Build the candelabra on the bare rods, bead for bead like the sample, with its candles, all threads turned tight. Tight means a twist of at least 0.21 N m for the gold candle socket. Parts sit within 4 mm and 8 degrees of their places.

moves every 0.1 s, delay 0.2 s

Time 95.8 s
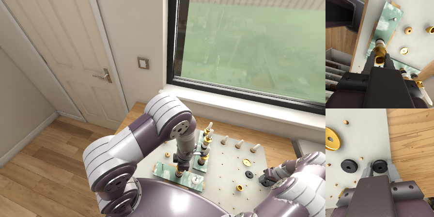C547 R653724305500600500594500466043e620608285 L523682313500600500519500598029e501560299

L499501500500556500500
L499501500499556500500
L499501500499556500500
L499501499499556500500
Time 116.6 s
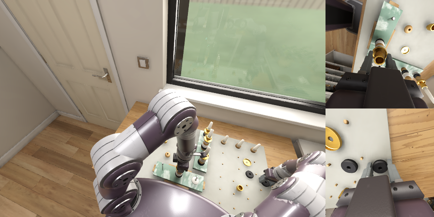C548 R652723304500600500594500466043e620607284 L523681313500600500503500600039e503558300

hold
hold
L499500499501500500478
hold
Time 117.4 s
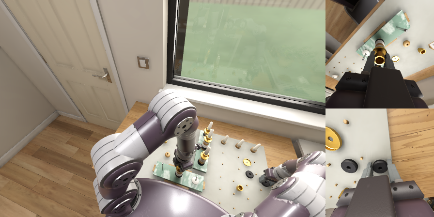C548 R652723304500600500594500466043e620607284 L523681313500600500465500594029e503558300

L499499500499544500500
L499499499499553500500
L499499499499555500500
L499499499499555500500
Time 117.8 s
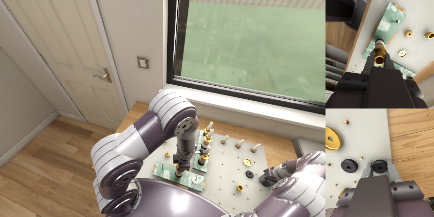C548 R652723304500600500594500466043e620607285 L523681313500600500509500600029e503558300

L499499499499555500500
L499499499499554500500
L499499499499554500500
L499499499499555500500
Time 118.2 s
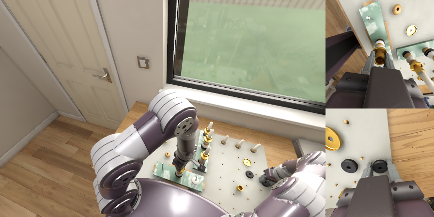C548 R652723304500600500594500466043e620607284 L523682313500600501580499560029e503559300

L499500499499555500500
L499500499499555500500
L499500499499555500500
L499500499499555500500
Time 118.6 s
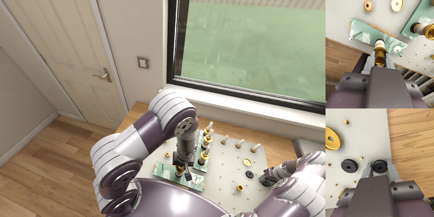C548 R652723304500600500594500466043e620607284 L523682313500600501598500481029e503559300

L498500499500555500500
L498500499500555500500
L498500499499555500500
L498500499499555500500
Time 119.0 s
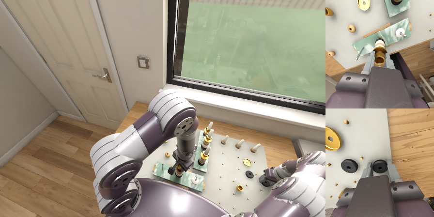C548 R652723304500600500594500466043e620607284 L523682313500600500551500414029e503559300

L498500499500555500500
L498500499499555500500
L498500500499554500500
L498500500499554500500
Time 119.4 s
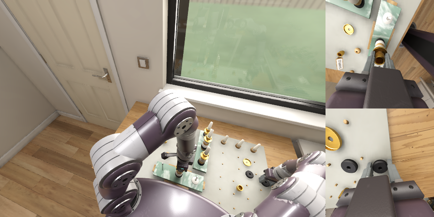C548 R652723304500600500594500466043e620607284 L523682313500600500470500405029e503559300

L498500500499555500500
L499500500499556500500
L499500499499555500500
L499500499499555500500
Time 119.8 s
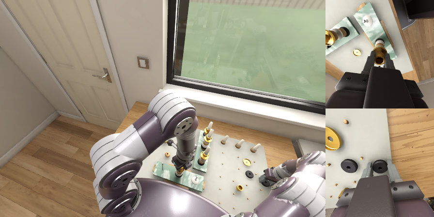C547 R652723305500600500594500466043e620607285 L523682313500600500409500458029e503559300

L499500500500554500500
L499500500500555500500
L499500500499551500500
L499500500499532500500
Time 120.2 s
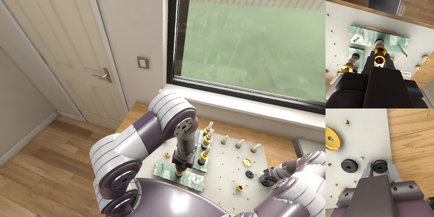C548 R652723304500600500594500466043e620607285 L523682313500600500408500539029e503559300

L499500500500511500500
hold
hold
L499500500500500500510
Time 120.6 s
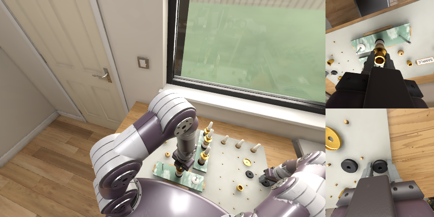C547 R652723304500600500594500466043e620607285 L523682313500600500430500571029e503559300

hold
hold
L498499499
L498499499500496500500
L499499499500477500500
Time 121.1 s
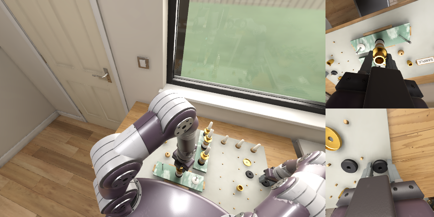C548 R652723304500600500594500466043e620607284 L523682313500600500430500572039e503559300

L499499499500457500500
L499499499500449500500
L499499499501448500500
L499500500501448500500
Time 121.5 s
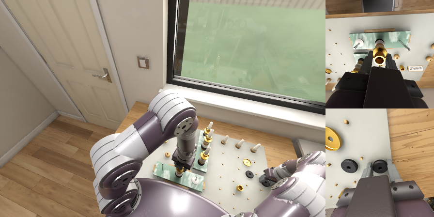C548 R652723304500600500594500466043e620607284 L523682313500600500410500544039e503559300

L499500500500447500500
L499499499500448500500
L499499499500448500500
L499499499500447500500
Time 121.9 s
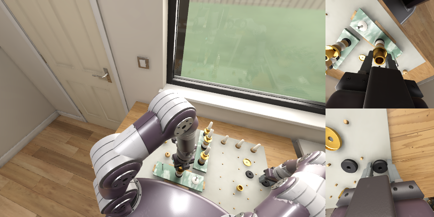C548 R652723304500600500594500466043e620607284 L523682313500600500406500466039e503559300

L498499500500447500500
L499500500500447501500
L499500500500448501500
L499499499501447500500
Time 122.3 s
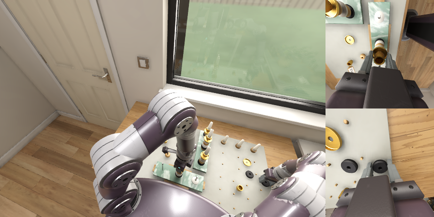C548 R652723304500600500594500466043e620607284 L523682313501600500459500409039e503559300

L498499499501447500500
L499499499500447500500
L499499500500447500500
L499500500500447500500
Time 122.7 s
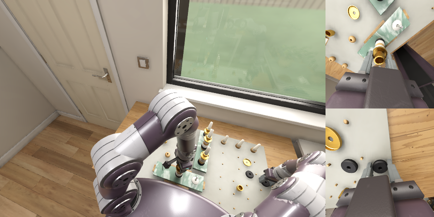C548 R652723304500600500594500466043e620607284 L523682313500600500537500407039e503559300

L499500499500451500500
L499499499500470500500
L499499499500490500500
hold
